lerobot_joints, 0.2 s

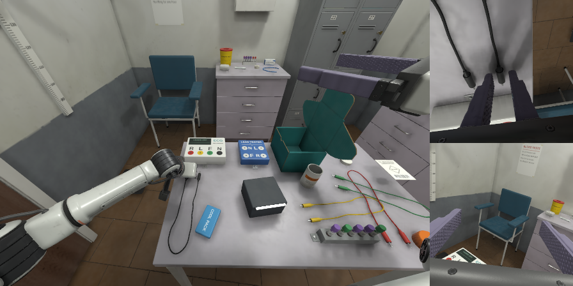R joints 11 46 48 143 -104 77 8, 425 -334 466, 95 30 -7, 30 -95 5, 128. L joints 60 13 -77 82 -144 69 -131, 588 -15 23, 50 -17 -85, 34 94 1, 25. Torso joints 374. Base. Camera 152 -22 553, 74 -20 -65, -26 -96 0
{"right_j1.pos": 11.3, "right_j2.pos": 46.0, "right_j3.pos": 48.1, "right_j4.pos": 143.4, "right_j5.pos": -104.1, "right_j6.pos": 77.1, "right_j7.pos": 8.4, "right_grip.pos": 100, "left_j1.pos": 59.6, "left_j2.pos": 13.4, "left_j3.pos": -76.6, "left_j4.pos": 82.1, "left_j5.pos": -143.7, "left_j6.pos": 69.3, "left_j7.pos": -130.7, "left_grip.pos": 20, "t1.pos": 374.4, "forward.pos": 0.0, "left.pos": 0.0, "turn_left.pos": 0.0}

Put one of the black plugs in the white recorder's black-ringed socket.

{"right_j1.pos": 11.3, "right_j2.pos": 46.0, "right_j3.pos": 48.1, "right_j4.pos": 143.4, "right_j5.pos": -104.1, "right_j6.pos": 77.1, "right_j7.pos": 8.3, "right_grip.pos": 100, "left_j1.pos": 59.0, "left_j2.pos": 13.4, "left_j3.pos": -77.0, "left_j4.pos": 81.7, "left_j5.pos": -144.3, "left_j6.pos": 68.4, "left_j7.pos": -130.5, "left_grip.pos": 20, "t1.pos": 374.4, "forward.pos": -0.2, "left.pos": 0.0, "turn_left.pos": 0.0}
